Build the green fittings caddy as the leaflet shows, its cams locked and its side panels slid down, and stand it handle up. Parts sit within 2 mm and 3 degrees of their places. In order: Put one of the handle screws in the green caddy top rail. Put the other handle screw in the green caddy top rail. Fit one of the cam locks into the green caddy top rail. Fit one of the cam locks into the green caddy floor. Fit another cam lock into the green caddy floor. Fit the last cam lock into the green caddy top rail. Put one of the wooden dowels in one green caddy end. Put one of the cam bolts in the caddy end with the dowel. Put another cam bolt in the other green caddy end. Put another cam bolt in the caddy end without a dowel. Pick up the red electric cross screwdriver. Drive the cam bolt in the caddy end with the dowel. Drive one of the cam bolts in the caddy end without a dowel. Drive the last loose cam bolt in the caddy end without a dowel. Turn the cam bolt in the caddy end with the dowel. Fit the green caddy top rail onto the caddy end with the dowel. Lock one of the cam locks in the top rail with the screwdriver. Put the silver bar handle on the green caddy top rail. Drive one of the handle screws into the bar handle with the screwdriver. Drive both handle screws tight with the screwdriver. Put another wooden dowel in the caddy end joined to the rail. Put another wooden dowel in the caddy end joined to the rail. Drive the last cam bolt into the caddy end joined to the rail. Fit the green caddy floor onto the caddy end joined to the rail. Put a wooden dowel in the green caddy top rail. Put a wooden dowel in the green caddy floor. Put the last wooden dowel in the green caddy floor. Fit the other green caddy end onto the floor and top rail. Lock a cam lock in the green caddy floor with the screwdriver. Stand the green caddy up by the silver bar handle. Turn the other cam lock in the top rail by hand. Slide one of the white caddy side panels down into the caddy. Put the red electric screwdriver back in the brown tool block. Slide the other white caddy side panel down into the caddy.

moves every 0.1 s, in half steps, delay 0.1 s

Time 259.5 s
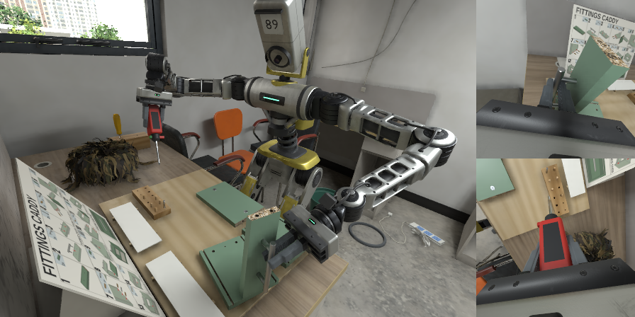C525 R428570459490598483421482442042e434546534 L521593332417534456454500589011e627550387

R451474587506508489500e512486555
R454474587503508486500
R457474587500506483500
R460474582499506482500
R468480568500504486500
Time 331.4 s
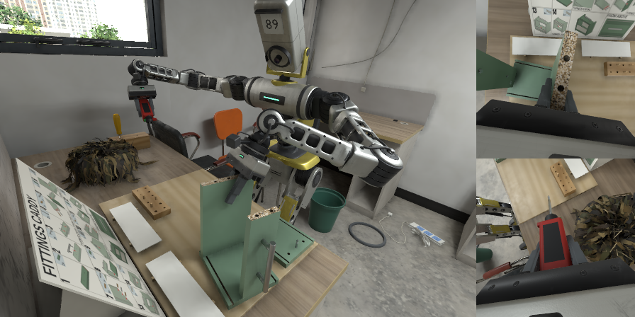C525 R409574503527583452412501452042e448544572 L499587372457587475450500587016e591561378

L485554487
L500554494
L513554502
L513554504
L510556502
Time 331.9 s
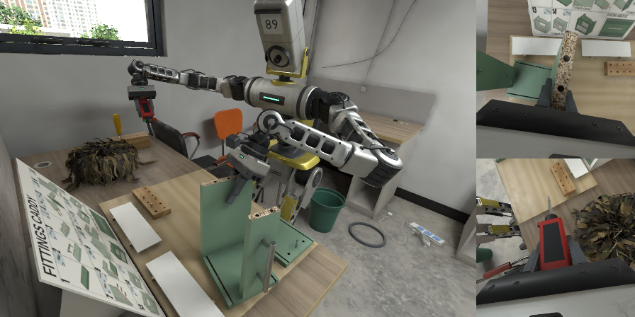C525 R408574503527583452412501452042e449544572 L500587372457587475450500587016e591561378

L493556493
L480556486
L482554487
L486554489
L500554494
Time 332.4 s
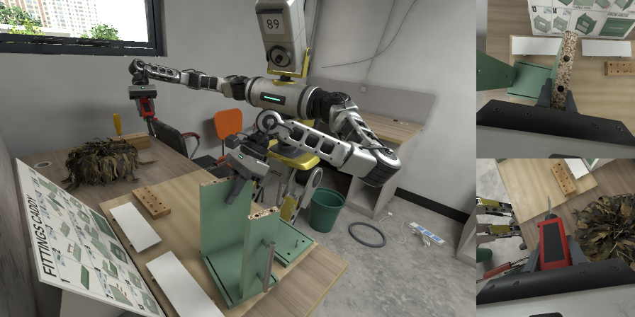C525 R409574503527583452413501452042e449544572 L499587372458587475450500587016e590562378

L513554502
L513556504
hold
L500558497
L493558493
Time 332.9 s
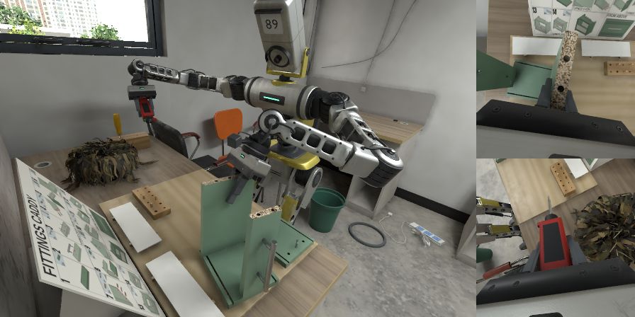C525 R408574503527583452412501452042e448544572 L500587372457586475450501587016e592562378

hold
L497554494
hold
hold
L499520496
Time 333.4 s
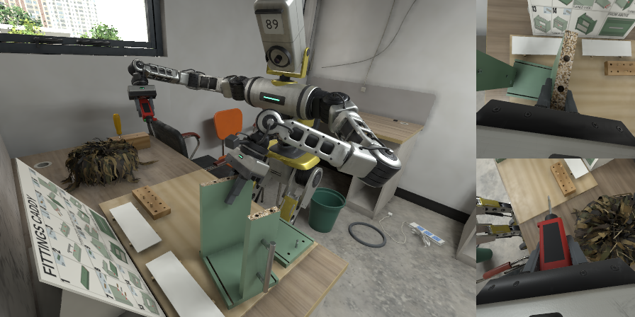C525 R409574503527583452412501452042e449544572 L499587372458587475450500587016e591562378

L500530497
L500526497
L501520499500500503512
L501518499
hold
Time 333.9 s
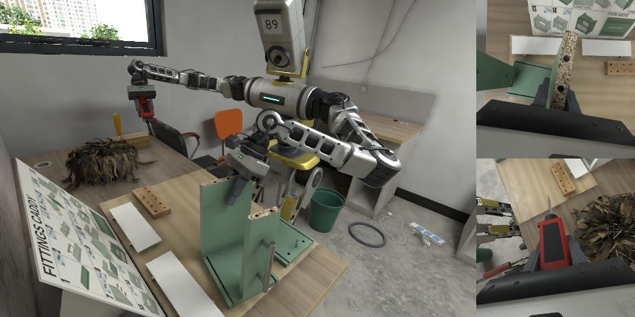C525 R408574502527584452412501452042e449544572 L499587372458587476450500587028e591562378

L500518497497500503500
hold
L500518500
L503514500
L511496506
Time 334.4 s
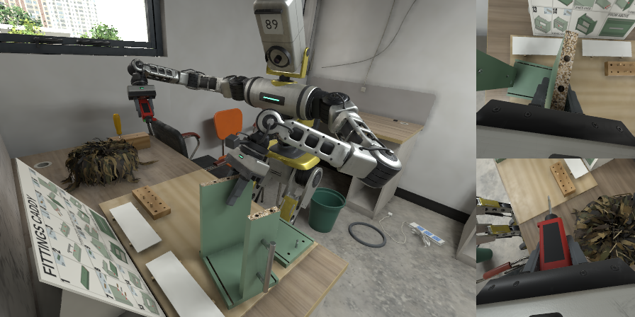C525 R408574502527584452412501452042e449544572 L499587372458587475450501587028e591562378

L523474512
L527448516
L528440517
L528442517
L524446519501502501489
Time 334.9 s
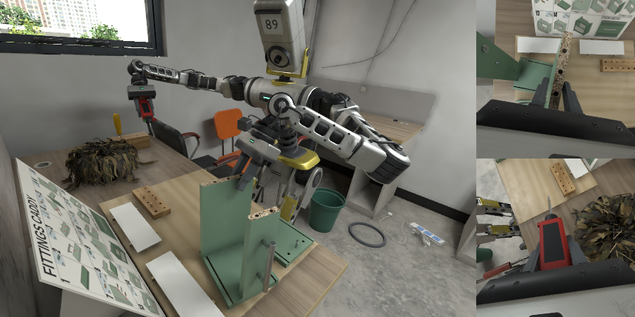C525 R408574502527584452412501452042e449544572 L506576375457587475450501587028e594558378

L500458525506508500500
L467478532510514502500
L430502540513522504500
L410528540514526503500
L403542539513528502500
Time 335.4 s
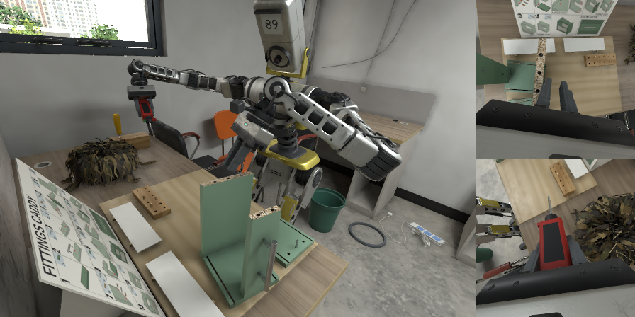C525 R408574502527584452412501452042e449544572 L498570383453587487462493592017e588556377

L405548537508526503500
L409552539506526503500e431520518
L412556539503526503500e433518520
L413556540499526501500
L416560540496526501500
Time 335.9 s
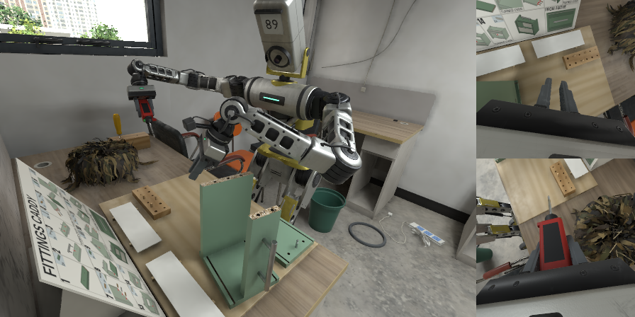C525 R408574502527584452412501452042e449544572 L473584394451587505485486598017e568562381

L419562540494528503500
L422566540493530501500
L422568540490530501500
L423568539489530503500
L425570535487530501500
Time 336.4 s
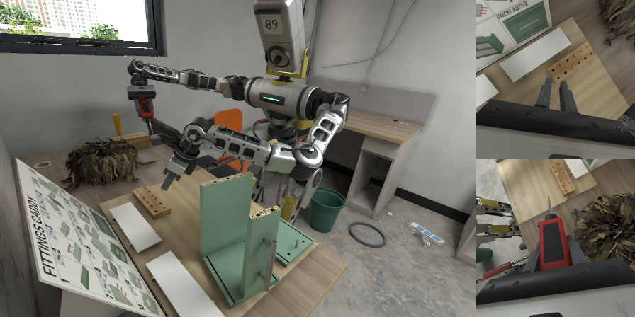C525 R408574502527584452412501452042e449544572 L451601405453587513513492599017e549566391

L429568530486528503500
L447560521489520503500
L472548511493512501500
L489528503
hold
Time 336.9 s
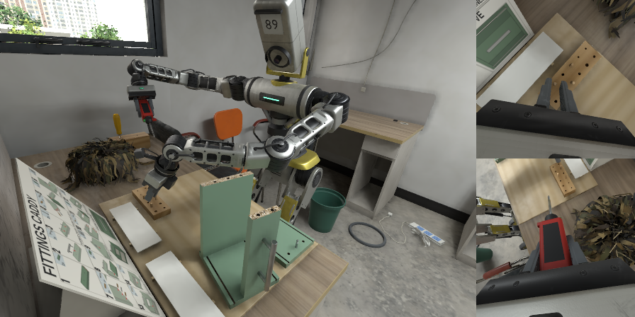C525 R408574502527584452412501452042e449544572 L437616411455588515531500595017e534568405

hold
hold
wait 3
L500514503
L501528504501502499500
L500530503
